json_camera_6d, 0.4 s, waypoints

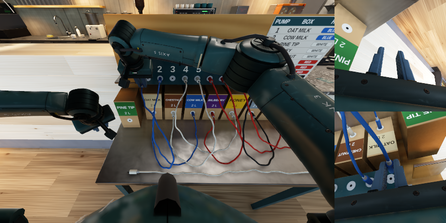R -107 -118 483, 1 32 95, -100 0 1, 14. L -271 62 459, -31 39 87, -78 42 -46, 26. Base. Head 0 41. Camera 1302, 0 -75 -66
{"right": {"position": [-0.107, -0.118, 0.483], "rotation": [-0.005, 0.946, -0.323, -1.000, -0.001, 0.012], "gripper": 0.014}, "left": {"position": [-0.271, 0.062, 0.459], "rotation": [0.547, 0.819, -0.171, -0.779, 0.424, -0.462], "gripper": 0.026}, "base": [0.000, 0.000, 0.000], "head": [0.001, 0.722]}

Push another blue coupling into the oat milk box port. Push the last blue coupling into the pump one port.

{"right": {"position": [-0.107, -0.116, 0.487], "rotation": [-0.001, 0.947, -0.320, -1.000, 0.004, 0.014], "gripper": 0.000}, "left": {"position": [-0.277, 0.062, 0.459], "rotation": [0.549, 0.818, -0.169, -0.775, 0.423, -0.469], "gripper": 0.026}, "base": [0.000, 0.000, 0.000], "head": [0.002, 0.721]}
